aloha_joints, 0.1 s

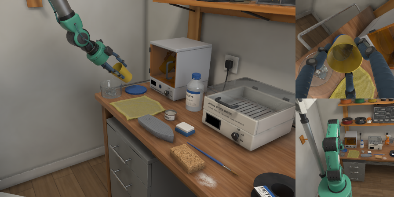R joints -53 17 53 86 0 -23 90, 523 653 116, 44 58 -69, 41 55 73, 69. Torso joints 152. Camera 936 -546 526, -20 89 -41, 98 22 1
[-0.923, 0.299, 0.921, 1.506, -0.006, -0.400, 1.578, 0.54, 0.152]

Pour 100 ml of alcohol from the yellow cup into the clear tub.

[-0.924, 0.301, 0.840, 1.494, -0.009, -0.148, 1.580, 0.51, 0.152]
